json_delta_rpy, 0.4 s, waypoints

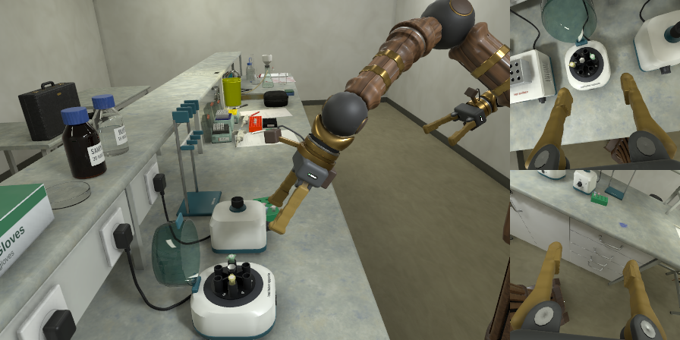R 375 -50 189, 46 74 -49, 85 -52 2, 100. L 394 631 208, 37 39 -84, 72 -69 0, 80. Camera 2 1026 533, 69 -61 -40, -68 -74 -5

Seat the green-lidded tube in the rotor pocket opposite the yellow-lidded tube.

{"right": {"position": {"x": 0.2, "y": 0.2, "z": 0.0}, "rotation": {"roll": 0.0, "pitch": -0.1, "yaw": 0.0}}, "left": {"position": {"x": -5.8, "y": -4.8, "z": 2.2}, "rotation": {"roll": -0.6, "pitch": -0.4, "yaw": 0.5}, "grip": 0.81}}
